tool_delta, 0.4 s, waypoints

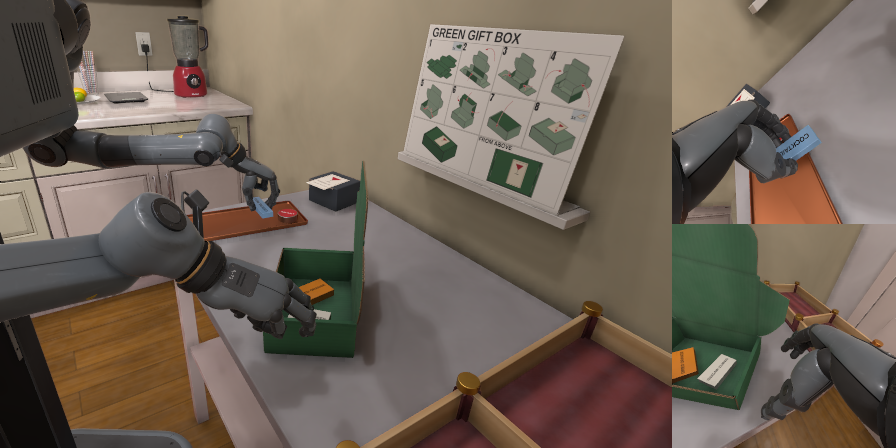R -75 392 479, 9 91 40, 98 0 -21, 84, tips 17 -4 124, 28 97 124, 6 97 125, -13 40 67. L -175 451 1004, 0 100 1, -88 0 -47, 25, tips 16 -24 124, 25 -65 125, 6 -65 125, -13 -41 57. Base. Camera 529, 2 45 89, 100 -4 0

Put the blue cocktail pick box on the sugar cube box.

R500501501500500500499t500500499i500499500m500500501r500500499 L581477476500501533486t501491498i500504499m500504499r500500500 B500500500
